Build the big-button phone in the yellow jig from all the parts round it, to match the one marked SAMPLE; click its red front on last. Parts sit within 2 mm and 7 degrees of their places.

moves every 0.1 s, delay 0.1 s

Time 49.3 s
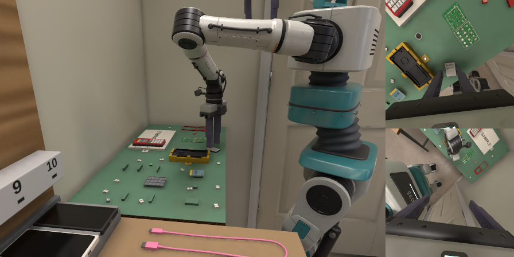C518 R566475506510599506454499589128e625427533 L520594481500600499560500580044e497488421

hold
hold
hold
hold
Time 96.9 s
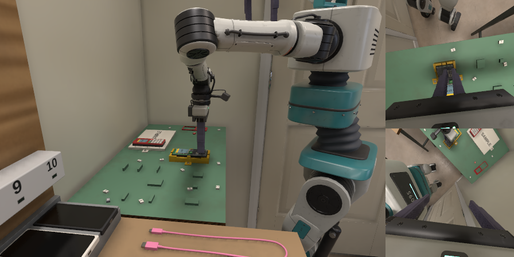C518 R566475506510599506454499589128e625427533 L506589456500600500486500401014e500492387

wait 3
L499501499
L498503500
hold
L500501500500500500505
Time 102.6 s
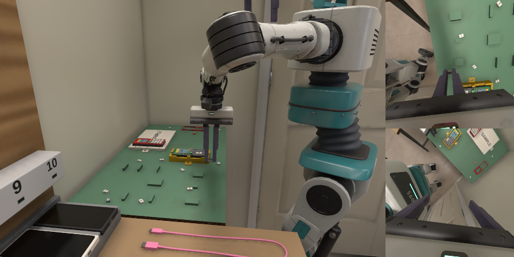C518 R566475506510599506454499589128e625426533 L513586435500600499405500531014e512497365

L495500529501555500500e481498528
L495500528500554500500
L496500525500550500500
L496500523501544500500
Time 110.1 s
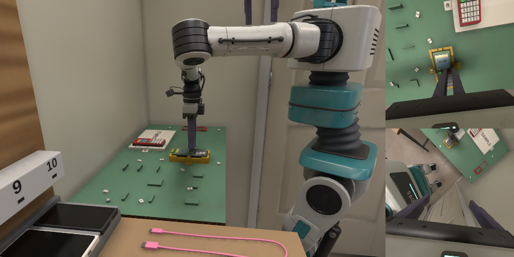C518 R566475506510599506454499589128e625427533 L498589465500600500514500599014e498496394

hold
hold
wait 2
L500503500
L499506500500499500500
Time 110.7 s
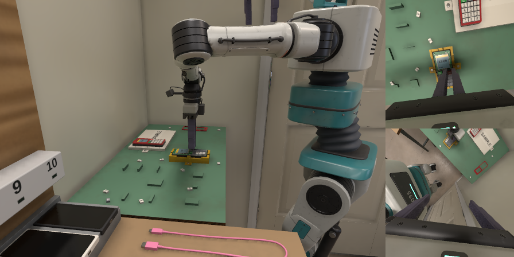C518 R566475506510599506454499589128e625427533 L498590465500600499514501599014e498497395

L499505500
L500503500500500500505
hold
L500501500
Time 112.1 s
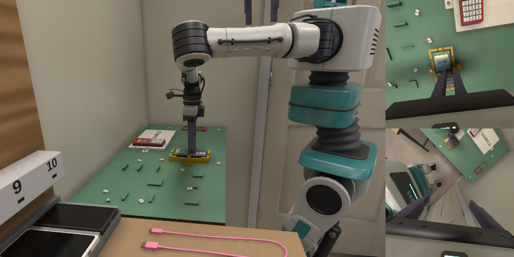C518 R566475506510599506454499589128e625427533 L498590465500600499513501599019e498497395

L512490493501498500500
L523493485500496500500
L531497478500493500500
L537500474500492499500e508500477
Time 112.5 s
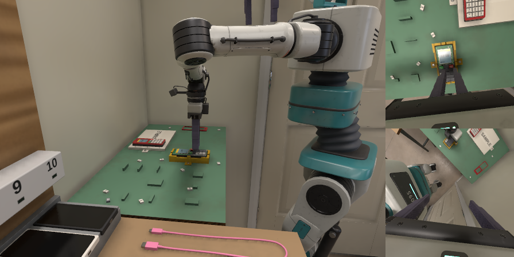C518 R566475506510599506454499589128e625427533 L505587460499600500509500600023e500496388

L538504474500492499500e508501480
L534507477500493500500e507503484
L523511485499495500500
L511514493
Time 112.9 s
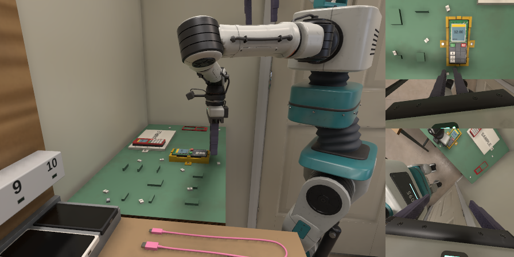C518 R566475506510599506454499589128e625427533 L521590449499600500496500600023e503498381

L504513497500499499500
L501509499
L499504500
hold
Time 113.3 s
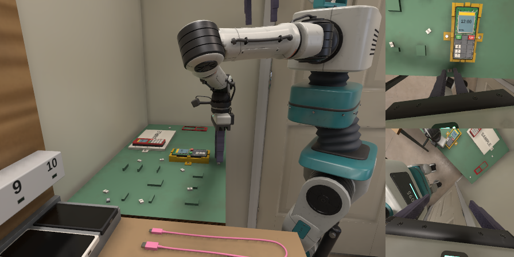C518 R566475506510599506454499589128e625427533 L522594448500600500495500600023e503499381

hold
hold
L500505500
L501510500500499500500
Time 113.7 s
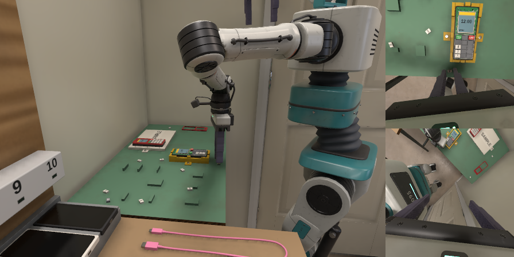C518 R566475506510599506454499589128e625427533 L522595448500600500495500600023e503500381

L501509500
L500504500500499500489
L500501500500500500500
L500501500500502500500
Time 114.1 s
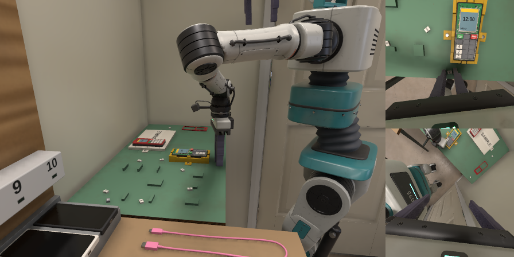C518 R566475506510599506454499589128e625427533 L522597448500600500494500600015e502501382

hold
hold
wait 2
L500492500500499500500
L499484500500497500500
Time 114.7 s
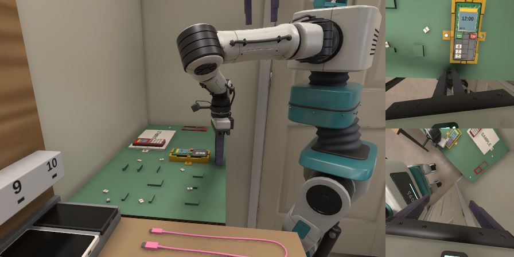C518 R566475506510599506454499589128e625427533 L522597448500600500496500600014e503500382

L498479502500492500500
L496478503500484500500
L493483505500475500500
L491490506500467500500
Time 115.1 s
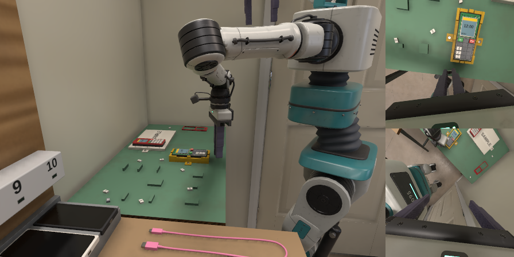C518 R566475506510599506454499589128e625427533 L521588449500600500477500597014e503498380

L489496508500457500500e497497507
L488499510500450500500
L487500510500447500500
L487500510500445500500
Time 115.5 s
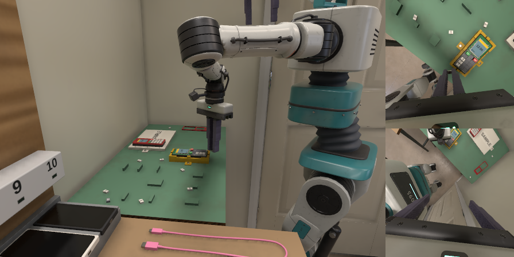C518 R566475506510599506454499589128e625427533 L516586453500600500421500561014e502498383

L486500510500445500500e497502509
L486500510500445500500e497501508
L486500510500445501500e497502508
L486501510500445501500e497502508
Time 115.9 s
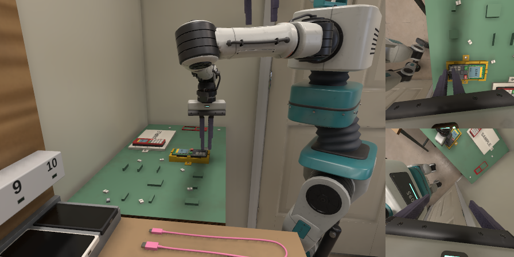C518 R566475506510599506454499589128e625427533 L509586458500600500405500470014e500499387

L487500510501446501500e498502508
L488500510501448500500e498502508
L489500508500454500500e497500509
L490500507500462500500
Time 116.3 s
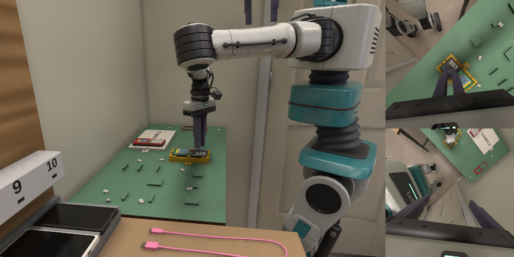C518 R566475506510599506454499589128e625427533 L504586463500600500454500411014e499499390

L492501506500472501500
L495504504500480501500
L498506502500489500500
L499505501500496500500
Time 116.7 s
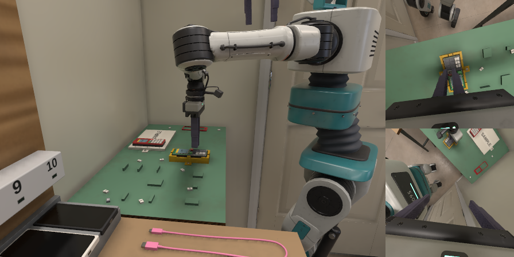C518 R566475506510599506454499589128e625428532 L501587464500600500484500401014e499500392

hold
hold
L500500500500500500500
hold
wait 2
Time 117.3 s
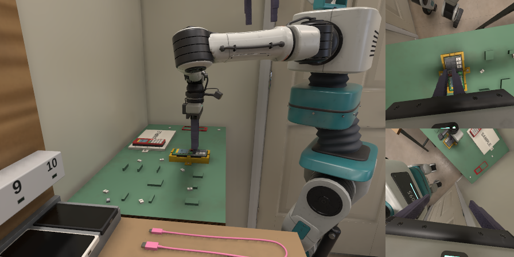C518 R566475506510599506454499589128e625428532 L501588465500600500486500401014e499500393

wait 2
L500501500500499500500
L500503500
L500503500500499500500
L500502500500499500505
hold
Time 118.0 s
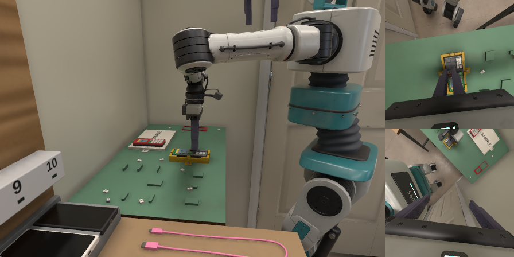C518 R566475506510599506454499589128e625428532 L501589465500600500487500401014e499501393

L501501500
hold
hold
hold
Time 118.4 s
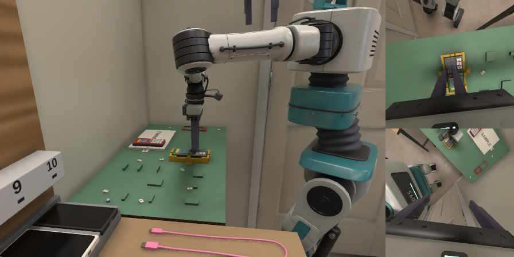C518 R566475506510599506454499589128e625428532 L501590465500600500488500401019e499501393

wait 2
L498496498500502500504
L497493494500506500500
L493493486500514500500
L488495476500523500500
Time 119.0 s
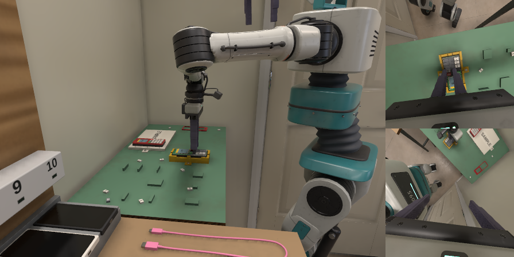C518 R566475506510599506454499589128e625428532 L500587461500600500476500403023e500500389

L482498464500534499500
L478500455500543499500
L477500452500546500500e520494462
L477500452500547500500e520493466
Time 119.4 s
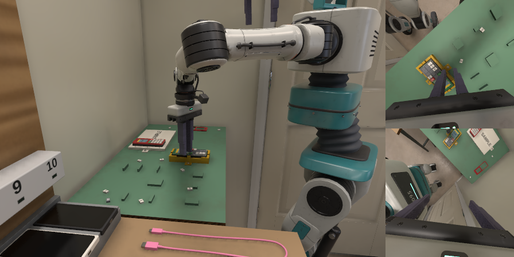C518 R566475506510599506454499589128e625427533 L490587443500600500425500433023e507498373

L476501453500547500500
L476501453500547500500
L477500453499547500500
L477499453499547501500
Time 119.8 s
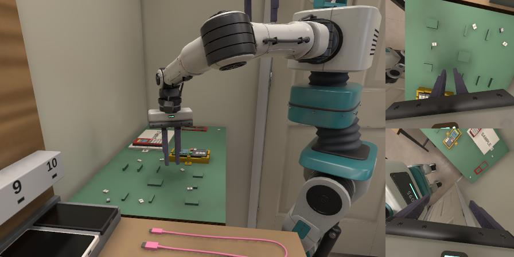C518 R566475506510599506454499589128e625427533 L480587422501600500400501499023e516497360

L476500453500546500500
L477503453500546500500
L477506453500546500500
L480509460499540501500
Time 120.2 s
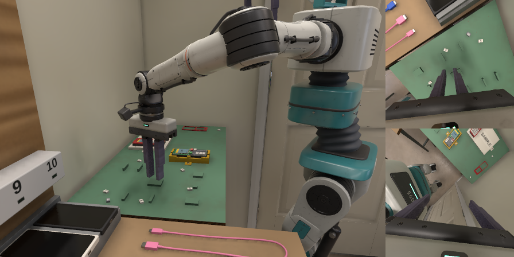C518 R566475506510599506454499589128e625427533 L468589399501600501428500570023e522497354

L484513469499531501500
L490513480499521500500
L495511490500511500500
L498506496500504501500
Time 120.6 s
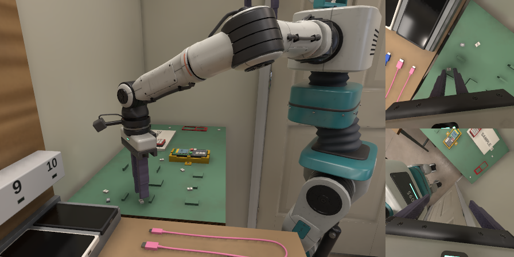C518 R566475506510599506454499589128e625427533 L464594391501600500449500586023e522497354

hold
L500500499499500500500
hold
L500501500
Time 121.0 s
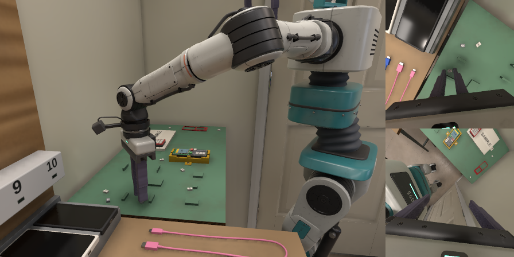C518 R566475506510599506454499589128e625427533 L464594391500600500450500586023e522497354

L500504500
L500509499500499500500
L500509499
L500505500500500500489
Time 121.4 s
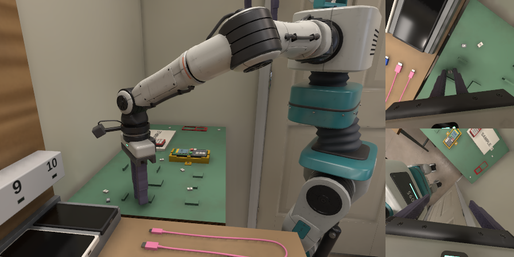C518 R566475506510599506454499589128e625427533 L464597391500600500449500586023e521497355

hold
L500501500500501500500
hold
hold
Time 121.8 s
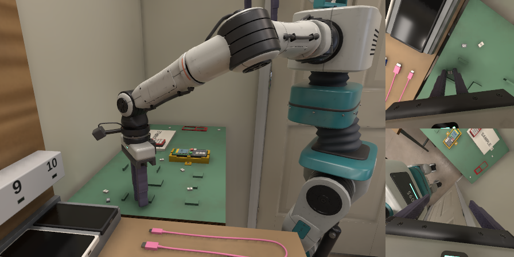C518 R566475506510599506454499589128e625427533 L464598391500600500450501586014e521497355

hold
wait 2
L500491501
L501483502500499500500
L504479508500493500500
